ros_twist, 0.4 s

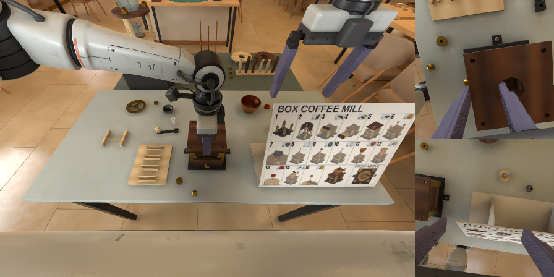R 461 -241 303, 0 0 -100, 0 -100 0, 128. L 418 2 122, 0 1 -100, 100 -1 0, 47. Base. Head 0 54. Camera 143 0 539, 58 0 -81, 0 -100 0

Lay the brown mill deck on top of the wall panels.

right_twist: {linear: {x: 0.000, y: 0.000, z: 0.000}, angular: {x: 0.00, y: 0.00, z: 0.00}}
right_gripper: {position: 0.128}
left_twist: {linear: {x: 0.000, y: 0.000, z: -0.031}, angular: {x: 0.00, y: 0.00, z: 0.00}}
left_gripper: {position: 0.062}
cmd_vel: {linear: {x: 0.000, y: 0.000}, angular: {z: 0.000}}
head: {pan: 0.00, tilt: 0.00}
